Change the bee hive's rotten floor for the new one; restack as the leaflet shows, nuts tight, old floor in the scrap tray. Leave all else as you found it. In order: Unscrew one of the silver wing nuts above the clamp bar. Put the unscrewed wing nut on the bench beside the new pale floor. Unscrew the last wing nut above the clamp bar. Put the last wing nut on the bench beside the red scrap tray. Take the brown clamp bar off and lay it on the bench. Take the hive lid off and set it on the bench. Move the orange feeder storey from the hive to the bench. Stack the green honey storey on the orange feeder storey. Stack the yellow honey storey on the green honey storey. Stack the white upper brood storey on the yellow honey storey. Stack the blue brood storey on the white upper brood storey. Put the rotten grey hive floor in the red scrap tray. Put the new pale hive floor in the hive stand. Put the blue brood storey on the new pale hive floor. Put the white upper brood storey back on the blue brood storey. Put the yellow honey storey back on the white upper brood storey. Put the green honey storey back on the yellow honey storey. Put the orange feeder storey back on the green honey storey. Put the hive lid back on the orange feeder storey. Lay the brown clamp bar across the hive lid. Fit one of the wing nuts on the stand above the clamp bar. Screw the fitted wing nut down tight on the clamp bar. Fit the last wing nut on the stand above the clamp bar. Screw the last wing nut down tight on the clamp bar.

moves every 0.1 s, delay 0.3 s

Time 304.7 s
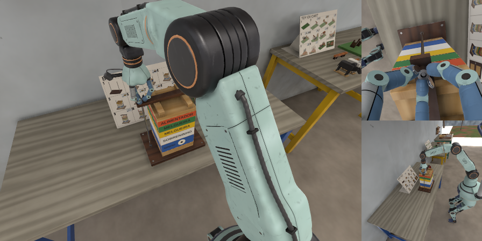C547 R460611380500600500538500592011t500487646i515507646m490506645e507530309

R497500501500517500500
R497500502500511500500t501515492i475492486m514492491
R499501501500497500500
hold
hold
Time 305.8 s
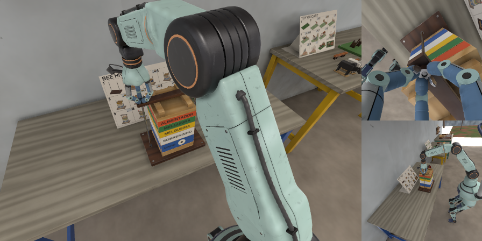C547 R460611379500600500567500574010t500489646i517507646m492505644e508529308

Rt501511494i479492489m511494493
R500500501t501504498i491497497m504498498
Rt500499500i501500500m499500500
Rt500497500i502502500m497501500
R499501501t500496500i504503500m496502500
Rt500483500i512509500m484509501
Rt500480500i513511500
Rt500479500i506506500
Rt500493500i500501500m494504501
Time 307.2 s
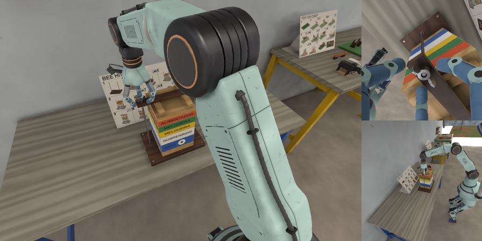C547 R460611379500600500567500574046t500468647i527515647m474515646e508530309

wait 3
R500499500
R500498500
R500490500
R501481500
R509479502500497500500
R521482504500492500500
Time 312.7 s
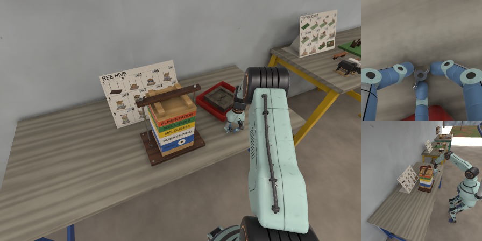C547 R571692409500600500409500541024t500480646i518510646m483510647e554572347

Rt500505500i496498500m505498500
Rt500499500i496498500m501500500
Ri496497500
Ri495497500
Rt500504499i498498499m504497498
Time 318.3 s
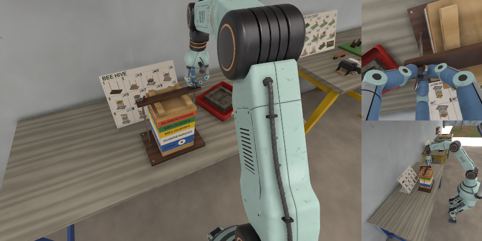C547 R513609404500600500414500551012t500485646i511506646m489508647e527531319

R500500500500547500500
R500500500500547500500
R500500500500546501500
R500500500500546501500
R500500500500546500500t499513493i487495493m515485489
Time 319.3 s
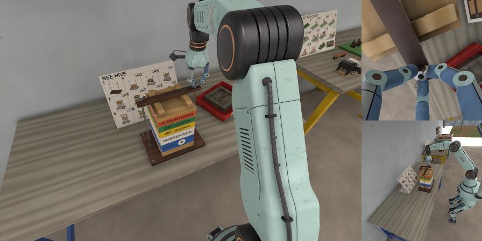C547 R514609404500600500556500583012t500485646i511507646m489508646e527531319

Rt500507497i493498497m508492495
Rt500501500i499500500m501500500
Rt500498500i502501500m498501500
Rt500496500i504502500m496502500
Rt500489499i510506499m490505499
Rt500480500i518510500m480509499
Rt500485500i515509500
Rm489505500
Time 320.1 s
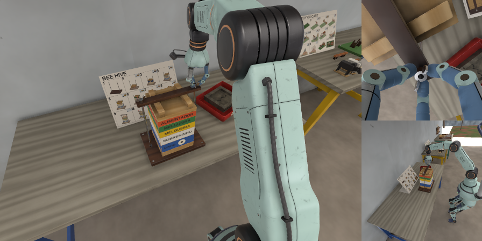C547 R514609404500600500557500582021t500480646i515509646m485511646e527531319

Ri504502500m497501500
hold
R502498502
R505496506
R504496512500499500500
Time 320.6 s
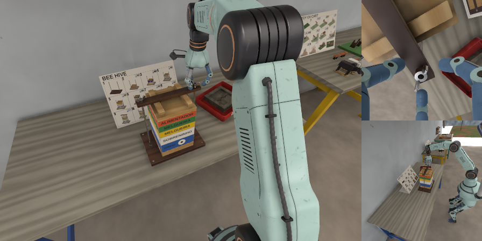C547 R514609404500600500557500582054t500466646i530517646m469518646e527531319

R496499517500496500500
R494501520500494500500
R500501521500493500500
R511500517500493500500
R521501511500492500500
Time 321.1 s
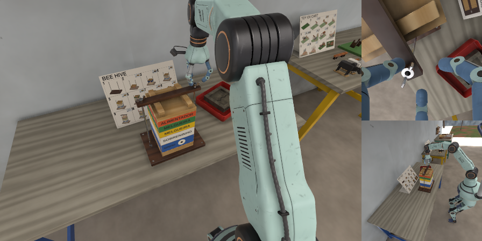C547 R513608411500600500552500585054t500465646i530517646m469518646e527537325

R523501498500492500500t500504500
R521501483500491499500
R506499475501491500500t500502500
R487500475500491500500
R474500486500491500500t500497500
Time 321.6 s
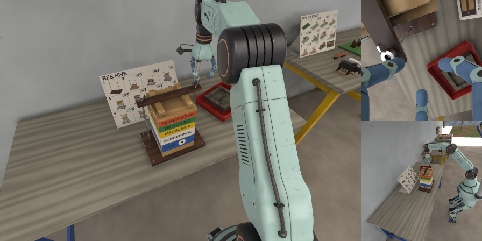C548 R522608413500600499539501592052t500468646i530517646m469518646e530538326

R470500503500491500500t500496501
R478500518500492500500t500496501
R490501527500492500500
R506501526500492500500
R521501516500492500500
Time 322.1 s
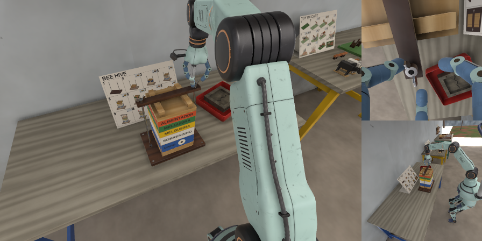C547 R511608410500600500524500597054t500464647i530517646m469518646e526537325

R525501500500492500500t500504499
R521501484501491500500
R509500475501491500500t500502499
R491500473500491500500
R477500483500491500500t500497500
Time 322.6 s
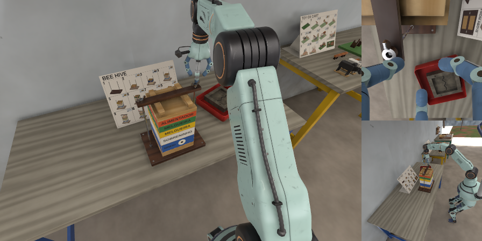C547 R519609414500600500508500600052t500468646i530517646m469518646e529540328

R470500499500492500500t500497501
R475500514500492500500t500497501
R487501525500492500500t500499501
R503501525500491500500
R519501518500491500500
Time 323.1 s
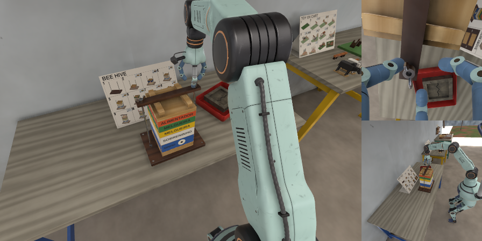C547 R509608410500600500492500600055t500464647i530517646m469518646e525537325

R525501503500492500500t500504499
R524501487500492500500
R512500476500491500500t500501500
R495499471500491500500
R479500479500492500500t500497501
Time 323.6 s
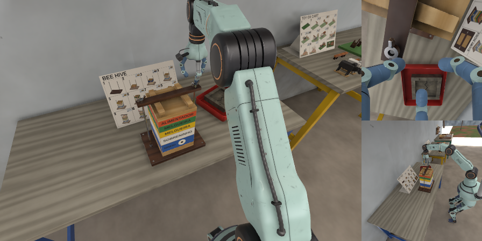C547 R516609415500600499476500597052t500468646i530517646m469518646e528541328

R470500494500492500500
R474500511500492500500t500497500
R485501523500492500500t500499500
R500501525500492500500
R515501519500492500500t500503499
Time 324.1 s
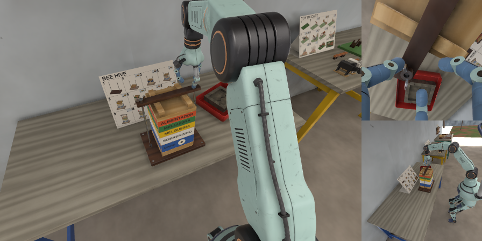C547 R506609409500600500461500592055t500464647i530517646m469518646e524536324

R524501506501491500500t500504499
R526501490501491500500t500504499
R515500477500491500500
R499500471500491500500t500498501
R483500476500492500500t500496501
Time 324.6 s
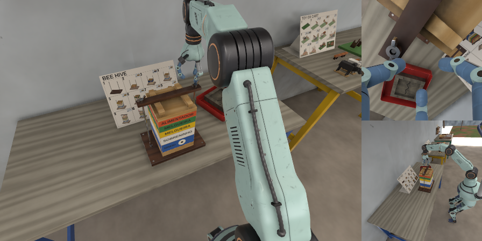C547 R513609414500600500447500585052t500468646i530517646m469518646e526540328

R473499489500492500500
R473500506500492500500t500497501
R482501520500492500500
R496501525500492500500t500502500
R513501521500491500500
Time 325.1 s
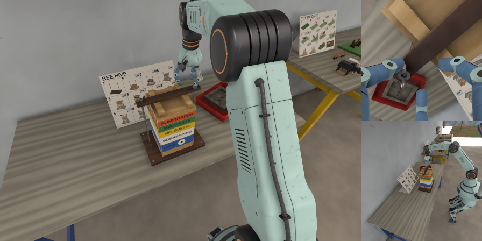C547 R505609407500600500434500575055t500463647i530517646m469518646e523535323

R524501509500491500500t500505499
R527501493500492500500
R519500480500492500500
R503500473500493500500
R499501477501495500500t500496500
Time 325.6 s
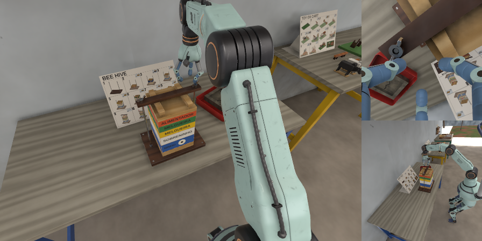C547 R510609413500600499423500563051t500469646i530517646m469518646e525540327

R507502487
R511502496t500497500
R507501500t500499500
R502501500
Rt500501500
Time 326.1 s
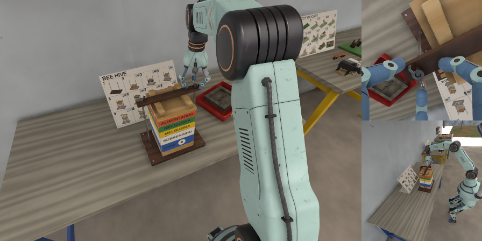C547 R514610404500600500418499557054t500465646i530517646m469518646e527531319

hold
Rt500504500i496498500m503498500
hold
Rt500504500i496498500
Rt500504500i496498500m503498500
Rt500504500i496498500m503498500
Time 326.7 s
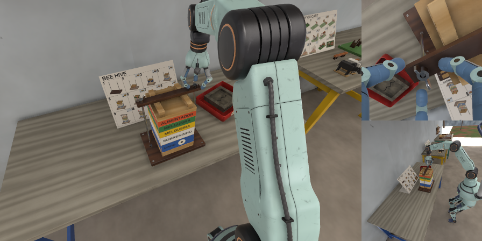C547 R514610404500600500418500557051t500467646i529517646m471517646e527531319

Rt500504500i496498500
Rt500504500i496498500m503498500
Rt500504500i496498500m503498500
Rt500504500i496498500m503498500
Rt500504500i496497500m503499500
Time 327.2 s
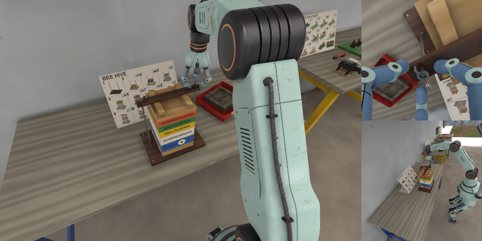C547 R514610404500600500418500557039t500473646i523514646m475514646e527531319

Rt500504500i496497500m503499500
Rt500504500i496497500m503499500
Rt500504500i496498500m503498500
Rt500504500i496498500m503498500
Rt500504500i496498500m503498500
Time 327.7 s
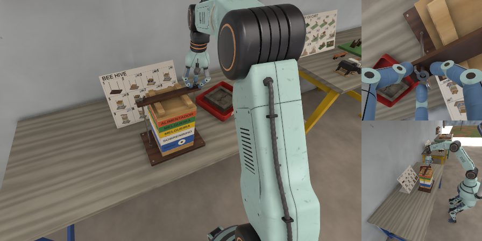C547 R514610404500600500418500557028t500479646i517510646m479512646e527531319

Rt500504501i499500500m499501501
Rt500504501
Rt500505500i500500499
Rt500507499
Rt500507499
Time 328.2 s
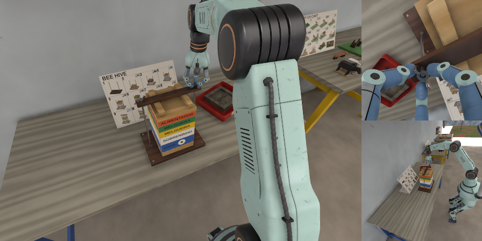C547 R514610404500600500418500557020t500484647i515509647m481511646e527531319

Rt500507499
Rt500503498m502499499
Rt500509495i490494495m510494496
Rt500515491i482489490m518490491
Rt500519489i478487486m520488488
R499500501i480488487m515491491
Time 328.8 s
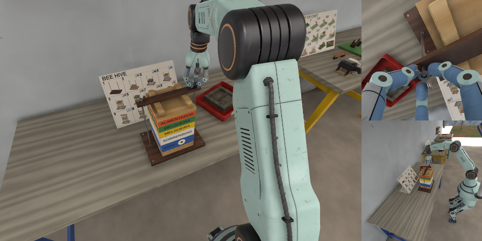C547 R514610404500600500418500557018t500488647i515509646m482511646e527531319

hold
Rm514493492
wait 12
R499500501500510500500
R499500500500529500500
R499500500500542500500
R499500500500546500500
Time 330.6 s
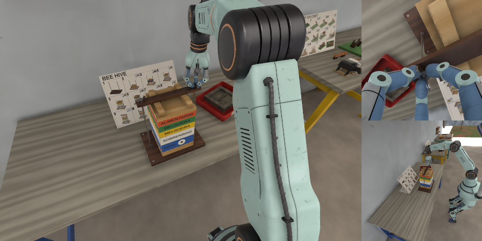C547 R514610404500600500421500562011t500489646i514507646m487507643e527531319

R499500500500547500500
R499500501500547500500
R500500501500542500500
R500500501500534500500
R500500501500528500500
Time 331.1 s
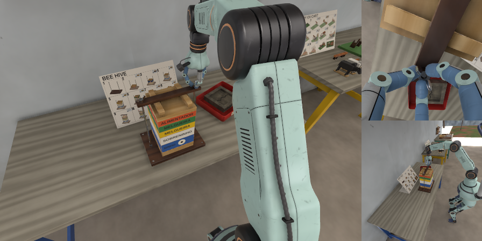C547 R514610403500600500493500600011t500490646i514507646m487507643e527531319

R500500501501527500500t501517490i479490487m512492493
R500500501501526500500
R500500501500526500500
R501500501500526500500t501517490i477492487
R501500501500526500500t501516490i477494487m509495495
